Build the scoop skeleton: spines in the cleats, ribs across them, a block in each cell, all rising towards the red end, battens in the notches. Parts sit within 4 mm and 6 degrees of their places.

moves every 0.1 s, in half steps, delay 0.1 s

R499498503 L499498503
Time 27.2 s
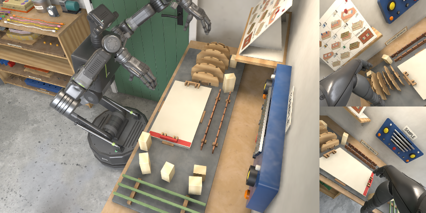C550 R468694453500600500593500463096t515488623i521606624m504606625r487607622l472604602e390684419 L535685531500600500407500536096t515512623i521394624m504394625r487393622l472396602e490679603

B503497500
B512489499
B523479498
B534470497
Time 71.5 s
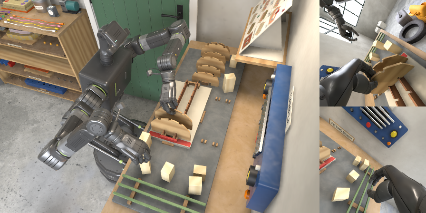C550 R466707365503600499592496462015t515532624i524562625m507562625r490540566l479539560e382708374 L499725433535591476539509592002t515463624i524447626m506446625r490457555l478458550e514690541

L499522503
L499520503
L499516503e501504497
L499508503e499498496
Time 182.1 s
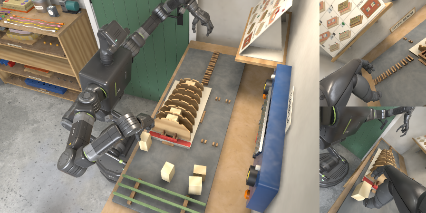C550 R464732411500600501537500593067t515505625i524588626m507588625r490540566l478539560e395723371 L546707560500600504408498538062t515492624i524415626m507415626r490460566l479461559e490705619

R498508501
hold
hold
R498514501
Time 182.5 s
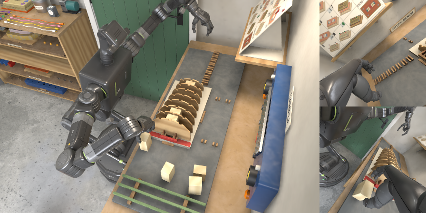C550 R465735411500600500537500593067t515505625i524588626m507588625r490540566l478539560e394724371 L546707560500600504408498538062t515492624i524415626m507415626r490460566l479461559e490705619

R498528501t500501500i500498500m499497500
R498538501t500503500i500496500m499496500
R498532501m500496500
R497520499t499503500
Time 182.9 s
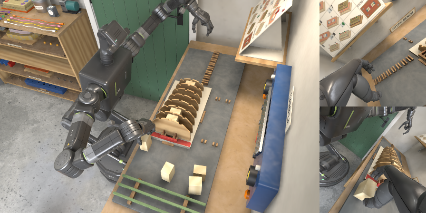C550 R465741411500600501537500593063t516507625i524585625m506585625r490540566l478539560e392725371 L546707560500600504408498538062t515492624i524415626m507415626r490460566l479461559e490705619

Rt499499500
Rt500503500i499498500m500497500r500501499
Rt500500499r500501500
Rt500503500i500495500m500495500
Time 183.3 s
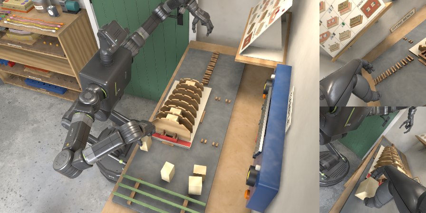C550 R465743411500600501537500593058t515509625i524583626m507582626r490540565l478539560e390725371 L546707560500600504408498538062t515492624i524415626m507415626r490460566l479461559e490705619

Rt500504500i500495500m500495500r500500501
Rt500505500i500495500m500495500
Rt500504500i500495500m500494500
Rt500499500i500495500m500499500
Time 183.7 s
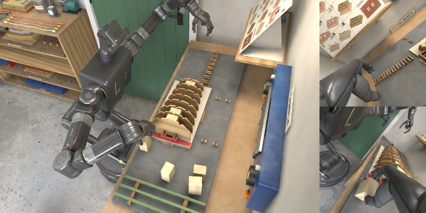C550 R465743411500600501537499593050t515512625i524578626m506577626r490540566l478539560e390725371 L546707560500600504408498538062t515492624i524415626m507415626r490460566l479461559e490705619

Rt500502500i500499500m500499500
Rt500508500i500499500m500497499r500500498l500500499
Rt501513498i500497499m500495498r500500497l501500497
Rt501513498i499495499m500494498
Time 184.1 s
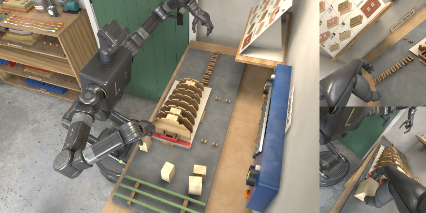C550 R465742411500600501537499593049t515513625i524576626m507576626r490540565l478539559e390725371 L546707560500600504408498538062t515492624i524415626m507415626r490460566l479461559e490705619

Rt501513498i499493499m500492498r500500497l501501497
Rt500512499r500500497
R498494501r500500497l500500498
R499474503r500500497l500500498
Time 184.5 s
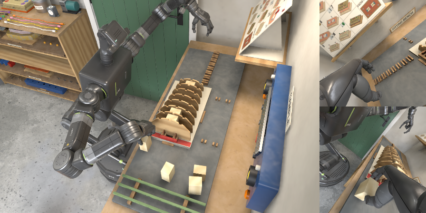C550 R465742411500600501537499593047t515513624i523576625m507575625r490540561l479540555e390725371 L546707560500600504408498538062t515492624i524415626m507415626r490460566l479461559e490705619

R501448504500502500500e523484499
R509418512499508498500t501513499m499494499r500501497l500501498e536476498
R514398518499516498500
R519388527501522497500
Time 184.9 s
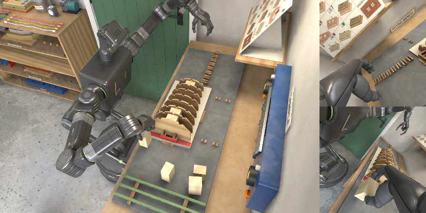C550 R466731412501600500540499592047t515513624i523575625m506575625r491541558l479540553e394723371 L546706560500600504408498538062t515492624i524415626m507415626r490460566l479461559e490705619

R523386532501528497500r499501498l500501498
R528392536501530497500
R530400537501534497500e557442514
R534426542501536497500
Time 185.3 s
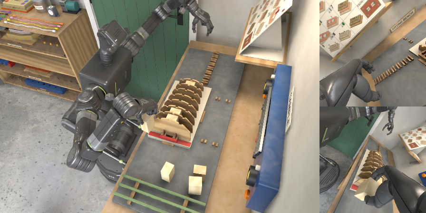C550 R471710418502600501556498583047t515513624i523575625m506575626r490542556l478541551e407715372 L546707560500600504408498538062t515492624i524415626m507415626r490460566l479461559e490705619

R535452544501540497500
R536480546501542497500
R538492547502542495500
R538500547502540495500
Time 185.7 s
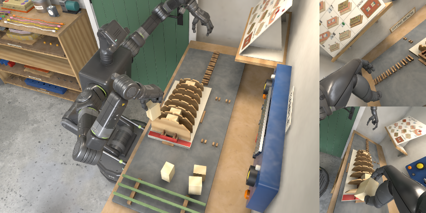C550 R479701427504600501577497564047t515513624i523575625m506575626r490542556l478541551e415707374 L546707560500600504408498538062t515492624i524415626m507415626r490460566l479461559e490705619

R538502545502540495500
R536504546500542496500
R536504548501542497500
R536504548503542497500
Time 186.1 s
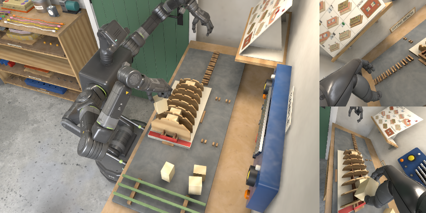C550 R487702436507600500591494541047t515513624i523576625m506575626r490542556l478541551e420702377 L546707560500600504408498538062t515492624i524415626m507415626r490460566l479461559e490705619

R538504545502542495500
R538504545502542495500e541462531
R536504548500542496500e543456537
R536504548501540497500t500513498r500501500
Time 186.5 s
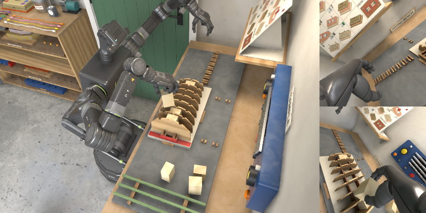C550 R495704445509600499599491513047t515513624i523576625m506575626r490542556l478541551e429696382 L546707560500600504408498538062t515492624i524415626m507415626r490460566l479461559e490705619

R536504548501540497500
R538504545503542497500
R537504543502542495500
R535504544502540495500
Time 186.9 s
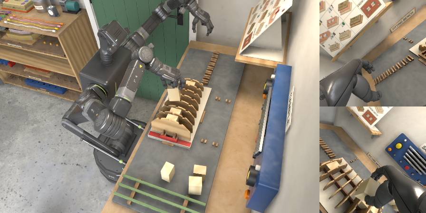C550 R503705454510599498598490485047t515513624i523576625m506575626r490542556l478541551e439688391 L547707560500600504408498538062t515492624i524415626m507415626r490460566l479461559e490705619

R532508541500538496500
R523520530501528497500
R513530516501516497500
R504524505
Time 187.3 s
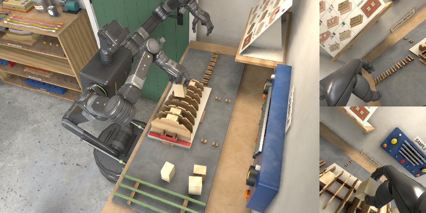C550 R510708462511599496592488464047t515513624i523576625m506575626r490542556l478541551e448683402 L547707560500600504408498538062t515492624i524415626m507415626r490460566l479461559e490705619

hold
R496500500500500500500
R496498500
hold
